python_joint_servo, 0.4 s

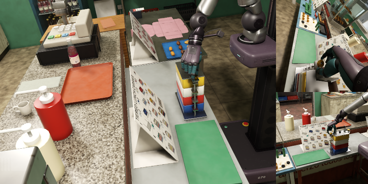R joints -3 21 29 112 27 19 -55, 439 281 248, 0 -1 -100, 51 86 0, 21, tips 15 22 125, 15 72 125, 6 43 74, -10 40 66, -21 39 60. Torso joints 757. Base. Camera 688 1254 872, 1 -83 -56, -99 7 -13
arm.servo_j([-0.057, 0.360, 0.504, 1.958, 0.463, 0.338, -0.956])
arm.gripper.move(0.021)
arm.move_thumb(0.015, 0.022, 0.125)
arm.move_index(0.015, 0.072, 0.125)
arm.move_middle(0.006, 0.043, 0.074)
arm.move_ring(-0.010, 0.040, 0.066)
arm.move_little(-0.021, 0.039, 0.060)
torso.move(0.757)
base.move(0.000, 0.000, 0.000)

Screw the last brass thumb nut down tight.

arm.servo_j([0.085, 0.438, 0.636, 1.889, 0.466, 0.483, -1.212])
arm.gripper.move(0.012)
arm.move_thumb(0.015, 0.028, 0.125)
arm.move_index(0.015, 0.067, 0.125)
